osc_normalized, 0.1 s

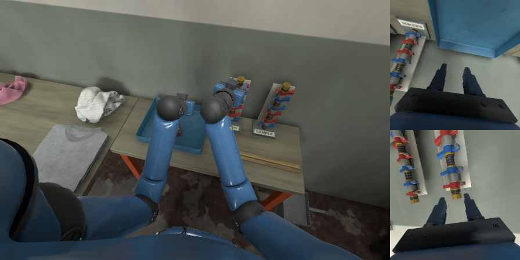R 650 -13 291, 91 -27 -31, 28 96 0, 43. L 585 169 200, 71 0 -71, 1 100 0, 40. Base. Camera 100 17 756, 56 13 -82, 23 -97 0

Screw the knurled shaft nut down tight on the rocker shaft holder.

[-0.077, -0.028, -0.001, 0.025, 0.100, 0.127, -0.28, 0.000, 0.000, 0.000, 0.000, 0.000, 0.000, 0.14, 0.000, 0.000, 0.000]
